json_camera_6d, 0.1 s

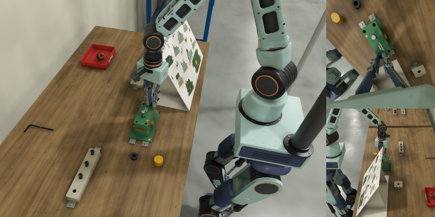R -43 -29 1020, -4 69 72, -88 -37 30, 12. Base. Camera 822, 3 -69 -72
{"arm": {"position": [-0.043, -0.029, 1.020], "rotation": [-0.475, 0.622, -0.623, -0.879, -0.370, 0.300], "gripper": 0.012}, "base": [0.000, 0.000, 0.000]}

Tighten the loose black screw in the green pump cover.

{"arm": {"position": [-0.042, -0.029, 1.020], "rotation": [-0.775, 0.435, -0.459, -0.630, -0.581, 0.514], "gripper": 0.000}, "base": [0.000, 0.000, 0.000]}
